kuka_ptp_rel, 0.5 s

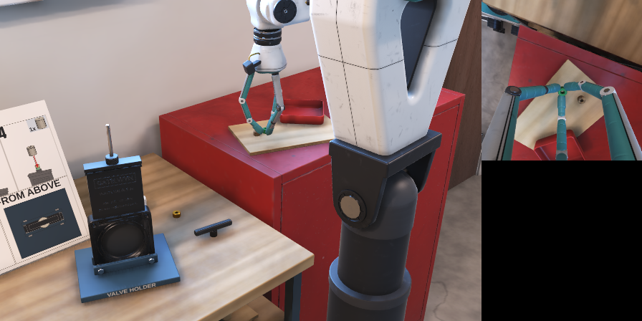R joints 65 60 -85 123 70 -83 77, 466 -254 150, 0 0 -100, 97 -23 0, 11, tips 0 -9 199, 10 5 199, -13 7 199. Torso joints 499. Camera -363 602 691, 65 -61 -46, -69 -73 -1

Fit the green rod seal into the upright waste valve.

PTP_REL {A1 9.82, A2 -8.44, A3 1.73, A4 4.87, A5 9.15, A6 -8.40, A7 -35.18}
GRIP(0.0)
SET_torso({t1 -1.0})
